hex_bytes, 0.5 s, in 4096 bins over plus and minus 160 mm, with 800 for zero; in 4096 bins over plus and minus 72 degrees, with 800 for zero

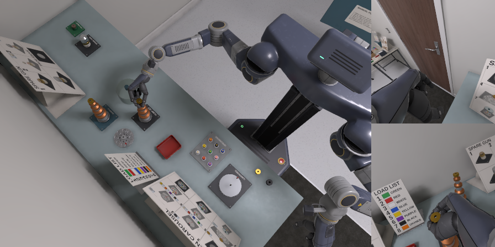R -201 1105 473, 16 54 -83, -98 1 -19, 0, tips 15 36 122, 17 52 124, 6 49 64, -10 43 56, -22 42 50. L 377 975 -57, -34 94 -8, -21 0 98, 32, tips 16 -14 124, 15 -79 125, 6 -43 74, -10 -40 66, -21 -39 59. Base. Camera 1300, 0 94 33, 100 0 0

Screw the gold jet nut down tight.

7FD7F7801800800800E2F7FC7A58107E18D481F8007E88478027DB83D7FF7F18387FC8027FD800800800AA08008008008008008008008008008008008008008008007FC8017FF
